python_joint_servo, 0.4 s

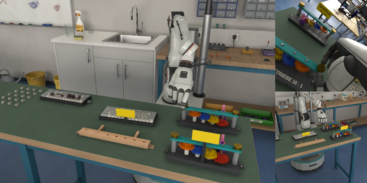R joints -19 -22 130 -30 45 18, 477 120 942, -1 -1 -100, 100 1 -1, 17, tips 24 40 155, 24 94 157, 9 61 105, -14 57 94, -30 55 84. Torso joints 361. Base. Camera 1560 249 1513, -86 -30 -41, -32 95 0
arm.servo_j([-0.338, -0.392, 2.275, -0.532, 0.788, 0.311])
arm.gripper.move(0.017)
arm.move_thumb(0.024, 0.040, 0.155)
arm.move_index(0.024, 0.094, 0.157)
arm.move_middle(0.009, 0.061, 0.105)
arm.move_ring(-0.014, 0.057, 0.094)
arm.move_little(-0.030, 0.055, 0.084)
torso.move(0.361)
base.move(0.000, 0.000, 0.000)

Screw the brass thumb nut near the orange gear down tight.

arm.servo_j([-0.179, -0.382, 2.269, -0.013, 0.725, -0.467])
arm.move_index(0.024, 0.094, 0.156)
arm.move_middle(0.009, 0.062, 0.105)
